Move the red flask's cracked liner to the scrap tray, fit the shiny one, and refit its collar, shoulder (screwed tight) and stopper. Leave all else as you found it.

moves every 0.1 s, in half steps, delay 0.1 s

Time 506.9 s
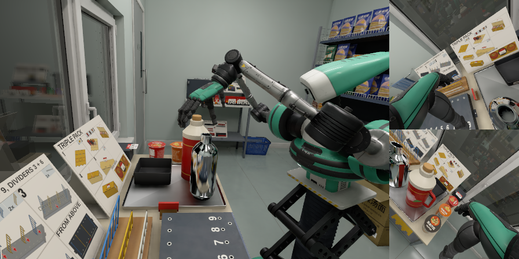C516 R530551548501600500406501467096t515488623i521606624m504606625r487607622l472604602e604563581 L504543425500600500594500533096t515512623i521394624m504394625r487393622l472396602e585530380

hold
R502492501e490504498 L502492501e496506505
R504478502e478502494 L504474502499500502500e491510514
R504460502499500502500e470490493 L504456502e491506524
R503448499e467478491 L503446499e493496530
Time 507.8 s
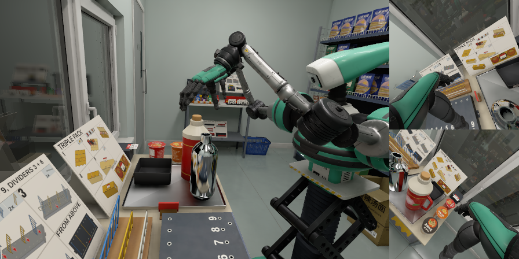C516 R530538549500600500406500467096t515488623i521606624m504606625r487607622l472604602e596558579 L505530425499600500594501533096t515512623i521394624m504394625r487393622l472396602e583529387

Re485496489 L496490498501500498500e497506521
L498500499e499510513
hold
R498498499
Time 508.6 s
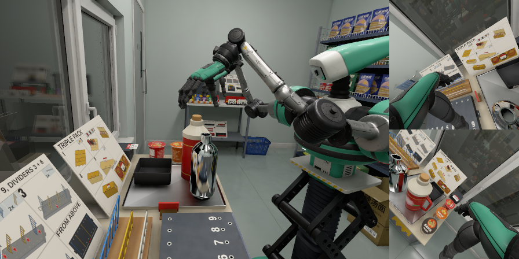C516 R530536548501600500406501467096t515488623i521606624m504606625r487607622l472604602e594556577 L504529425500600500594500533096t515512623i521394624m504394625r487393622l472396602e583530391

B502480495
B502471493
B503463491
B504457490
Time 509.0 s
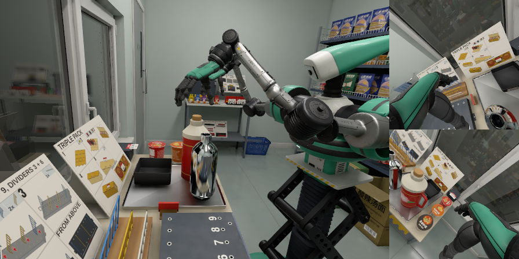C516 R527535559501600501405501469096t515488623i521606624m504606625r487607622l472604602e592556585 L500529436500600500595500531096t515512623i521394624m504394625r487393622l472396602e579530399

B504452488
B504448487
B504445487
R501500503 B504444487
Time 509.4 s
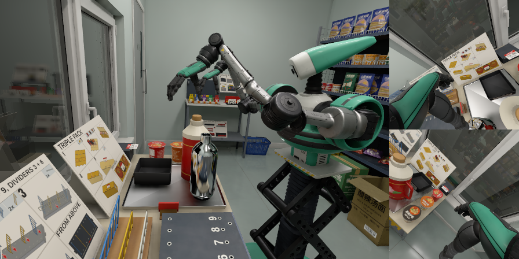C516 R523536579501600500404501472096t515488623i521606624m504606625r487607622l472604602e589556605 L492529457500600500596500528096t515512623i521394624m504394625r487393622l472396602e568530420

B504445486
B504448487
B504451488
B503456489
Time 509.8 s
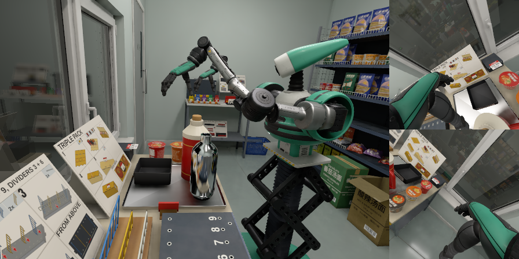C516 R518536609501600500403501476096t515488623i521606624m504606625r487607622l472604602e585556629 L482529489500600500597500524096t515512623i521394624m504394625r487393622l472396602e558530445

B503463491
B502471493
B502478495
B501487497
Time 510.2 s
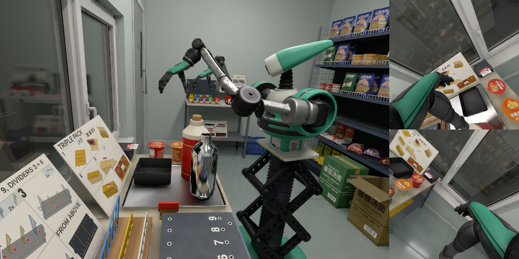C516 R516536626501600500402501478096t515488623i521606624m504606625r487607622l472604602e584556646 L477529507500600500598500522096t515512623i521394624m504394625r487393622l472396602e551530462

hold
hold
hold
hold
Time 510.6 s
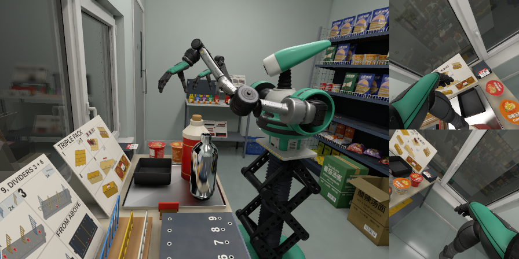C516 R516536628501600500402501479096t515488623i521606624m504606625r487607622l472604602e583556649 L476528508500600500598500522096t515512623i521394624m504394625r487393622l472396602e550530465

hold
R496514480490500498500t500501501i500499501m500498500r500498500l500499501 L520512490500506500500t500499500i500501500m500502500r500502500l500501501e502510461
R493526453479502497500t500507501i500493501m500493500r500493500l500495503 L547524471500510500500t500493501i500507501m500507500r500507500l500505503e508522425
R490534427471502496500t500511501i500488501m500488500r500488500l500492504 L568538452500516500500t500488501i500512501m500512500r500512500l500508504e520530395
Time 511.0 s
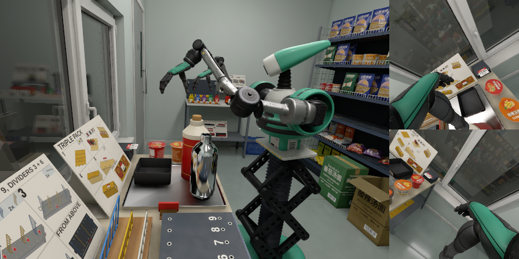C516 R516538625502600495402501479096t515489623i521604625m504605625r487605622l472604603e583557649 L479530507500600500598500519096t515511623i521396625m504395625r488395622l472396603e550531462

R488540415465502495500t500515501i500486501m500488500r500488500l501492504 L581544445500520500500t500485501i500514501m500512500r500512500l500508504e536524380
R487546413462502496500t500513500i500488500m500488500r500488500l501492504 L588550444501522498500t500487500i500512500m500512500r500512500l501508504e552516372
R487548415462504496500t500512500i500489500m500488500r500488500l500492503 L588548448501520498500t500489500i500511500m500512500r500512500l501507503e559514386
R486550416460504495500t500513500i500490500m500488500r500488500l500491502 L575544457499518497500t500494500i500502500m500502500r500507500l501508502
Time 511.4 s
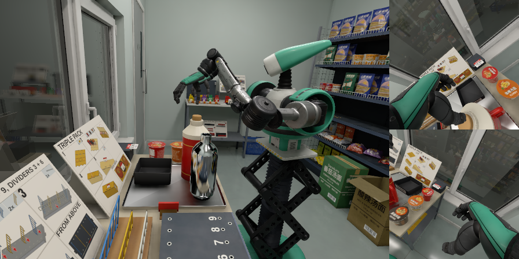C516 R513545609505597474402499480071t515504624i521589626m504592625r488592622l472595607e584564647 L493538497499600500600501507071t515496624i521411626m504409625r488408622l472405607e557536438

R484550415460502495500t500513500i500489500m500488500r500488500l500488501 L557532467499514497500t501479498i500510499m500506499r500505500l500506501
R485552414460502495500t500506500i500493500r500493500 L532518479t500499500i500501500m500501500r500502500
R485552414461502493500t501509499i500495499m500497499r500495500l500492500 L510506492501502498500t501485498i500510499m500507499
R485552414463504494500t500499500i500497500m500498500r500498500l500499500 L501500498501502498500t499508500i500498500m500501500
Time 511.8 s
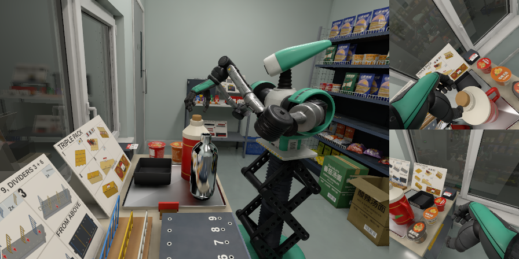C516 R510557587509583445402499483043t515518624i521576626m504576625r488577622l473580609e587575642 L506546490499600500600501497050t516482624i521419625m504416625r488417622l473415609e566541425

R485552414462504496500t500502500i500497500m500496500r500497500l500496500 Lt499507500
R487552413462504496500t500512498i500492499m500496500 Lt499510501m500499501
R487552413462504496500t500501500i500499500m500499500r500498500l500499500 Li500498500
R487552413462504496500t500509498i500495499m500497499l500499500
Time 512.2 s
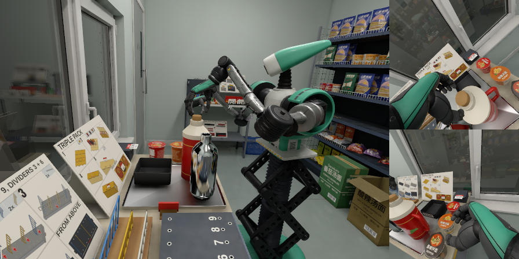C516 R507567567511565425401499485030t515526623i521570625m504573625r488574622l472576609e590585635 L506546490500600500600500496055t515488624i521418625m504417625r488417622l473415609e566541424

R486554412462504496500t499495501i500503500m500499500
R487556410462504496500i500502500
R487556410462504496500t500494501m500501501
R487554410463504494500
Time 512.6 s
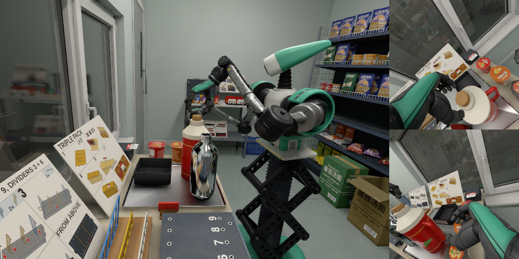C516 R505577547511541409401499487034t515523624i521571625m504572625r488573622l472575609e593596625 L506546490500600500600500496056t515489624i521418625m504418625r488417622l473415609e566541425

R487554413463504494500
R490548422469504496500
R491538439475504497500
R496522465486502498500
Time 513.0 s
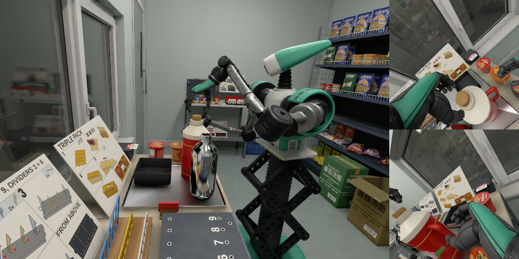C516 R502586530511516402401499489036t515521624i521572625m504572626r488573622l472575609e597605610 L506546490500600500600500496056t515489624i521418625m504418625r488417622l473415609e566541425

R499510488
L501500503
hold
hold
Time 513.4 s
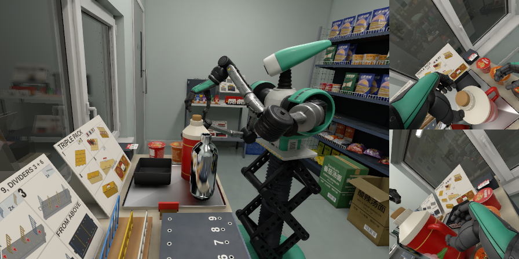C516 R502588527510512401401500490036t515521624i521572625m504572626r488573622l472575609e597607606 L506546490500600500600500496056t515489624i521418625m504418625r488417622l473415609e566541425

hold
R505496485 L498500508
R510492469t500503500i500499500m500497499r500497500l500498500 L495504515
R511496457t500505499m500498499l500497500 L497516512
R508502453t501516497i500493499m500496499r500495500l500494500 L498528504t500497500i500503500m500503500r500503500l500502500
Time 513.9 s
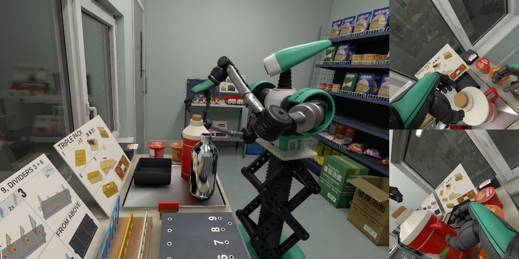C516 R502587525510512401401500490036t515521624i521572625m504572626r488573622l472575609e597608605 L506546491500600500600500496056t515489624i521418625m504418625r488417622l473415609e565541426

R504504458t500503500i500497500m500496500r500496500l500496500 L500532500t500492500i500508500m500509500r500508500l500507500
R504504469t500500501i500497501r500495500l500495500 L501528498t500488500i500512500m500512500r500512500l500511500
R503502479t499498502i500498501m500497501r500495500l500495500 L500518500t500496500i500502500m500501500r500506500l500507500
R501500487i500496501m500496501r500495500l500494500 Lt501483497i500508499m500504499r500505500l500506500
